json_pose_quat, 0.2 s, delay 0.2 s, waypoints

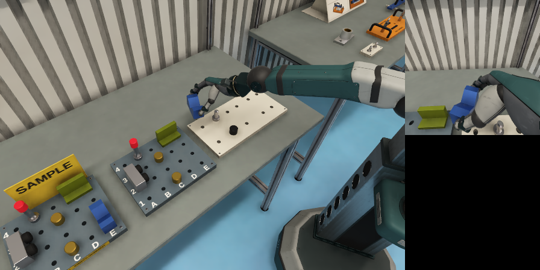R -8 -752 130, 44 -51 -74, -76 -65 0, 74, tips 16 2 125, 23 92 125, 6 91 125. Base. Camera 595 -507 733, -61 -23 -76, -36 93 1
{"arm": {"position": [-0.008, -0.752, 0.130], "rotation": [0.149, 0.846, -0.393, 0.328], "gripper": 0.074, "thumb": [0.016, 0.002, 0.125], "index": [0.023, 0.092, 0.125], "middle": [0.006, 0.091, 0.125]}, "base": [0.000, 0.000, 0.000]}

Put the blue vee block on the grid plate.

{"arm": {"position": [-0.008, -0.752, 0.131], "rotation": [0.150, 0.846, -0.393, 0.327], "gripper": 0.059, "thumb": [0.018, 0.030, 0.124], "index": [0.023, 0.078, 0.126], "middle": [0.006, 0.078, 0.124]}, "base": [-0.072, -0.004, 0.119]}
